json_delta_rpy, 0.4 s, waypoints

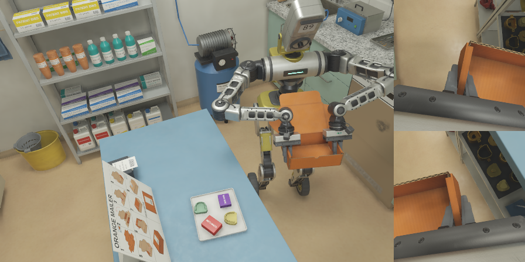R 480 -112 83, 47 -1 -88, -1 -100 0, 9. L 482 108 84, 47 -1 -88, -1 -100 1, 9. Base. Camera 1443 -433 1165, -75 -5 -66, 3 99 -11

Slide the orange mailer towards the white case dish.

{"right": {"position": {"x": -0.7, "y": -0.2, "z": 0.4}, "rotation": {"roll": 0.1, "pitch": 0.0, "yaw": 0.2}, "grip": 0.07}, "left": {"position": {"x": -0.4, "y": -0.3, "z": 0.1}, "rotation": {"roll": 0.1, "pitch": 0.0, "yaw": 0.1}, "grip": 0.06}, "base": {"forward": 90.7, "left": -10.7, "turn_left": -12.7}}
